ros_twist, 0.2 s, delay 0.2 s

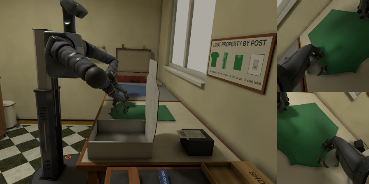R 387 -79 44, 0 0 -100, 98 22 0, 35, tips 16 24 123, 21 73 125, 4 75 125, -12 73 122, -28 74 109. L 371 150 45, 0 0 -100, -100 7 0, 33, tips 15 -26 123, 21 -72 125, 4 -75 125, -13 -74 122, -28 -76 110. Base. Camera 495 -1186 442, 0 97 -23, 100 1 5

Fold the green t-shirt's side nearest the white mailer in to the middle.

right_twist: {linear: {x: 0.020, y: -0.032, z: 0.033}, angular: {x: 0.00, y: -0.01, z: 0.54}}
right_gripper: {position: 0.038}
right_thumb: {thumb_x: 0.003, thumb_y: 0.006, thumb_z: -0.001}
right_index: {index_x: 0.000, index_y: 0.000, index_z: 0.000}
right_middle: {middle_x: 0.005, middle_y: -0.008, middle_z: 0.001}
right_ring: {ring_x: 0.000, ring_y: 0.000, ring_z: 0.000}
right_little: {little_x: 0.000, little_y: 0.005, little_z: 0.000}
left_twist: {linear: {x: 0.090, y: -0.055, z: 0.046}, angular: {x: 0.04, y: -0.02, z: -0.39}}
left_gripper: {position: 0.038}
left_thumb: {thumb_x: 0.001, thumb_y: -0.010, thumb_z: -0.004}
left_index: {index_x: 0.000, index_y: 0.007, index_z: 0.004}
left_middle: {middle_x: 0.000, middle_y: 0.000, middle_z: 0.000}
left_ring: {ring_x: 0.000, ring_y: 0.008, ring_z: 0.000}
left_little: {little_x: 0.000, little_y: 0.008, little_z: 0.000}
cmd_vel: {linear: {x: 0.000, y: 0.000}, angular: {z: 0.00}}
